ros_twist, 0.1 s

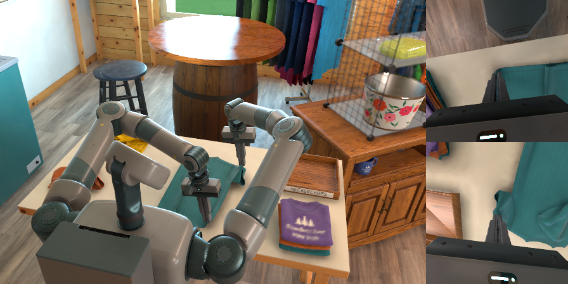R 722 -183 82, 8 -15 -99, 3 99 -14, 1. L 412 -111 38, 0 -17 -99, 1 99 -17, 3. Base. Camera -588 -347 1045, 82 18 -55, 23 -97 2

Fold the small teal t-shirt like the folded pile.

right_twist: {linear: {x: -0.001, y: 0.097, z: 0.069}, angular: {x: -0.20, y: -0.09, z: 0.01}}
right_gripper: {position: 0.000}
left_twist: {linear: {x: -0.002, y: 0.032, z: 0.025}, angular: {x: -0.28, y: -0.02, z: 0.00}}
left_gripper: {position: 0.005}
cmd_vel: {linear: {x: 0.000, y: 0.000}, angular: {z: 0.00}}
